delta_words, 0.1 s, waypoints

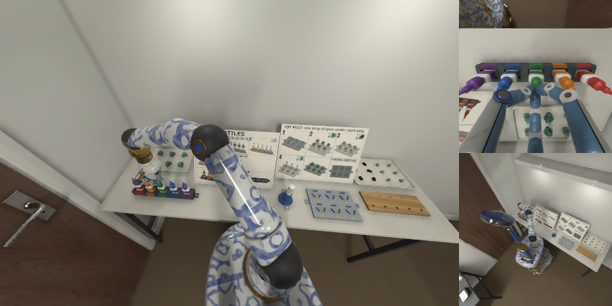R -335 607 396, 0 100 -3, -82 1 57, 1, tips 0 -7 145, 8 5 146, -7 4 145. Base. Camera 1508, 0 73 69, 100 0 0

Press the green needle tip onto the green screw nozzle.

R up 5 tipaway 0 close 1t500503499i495497497m505497498
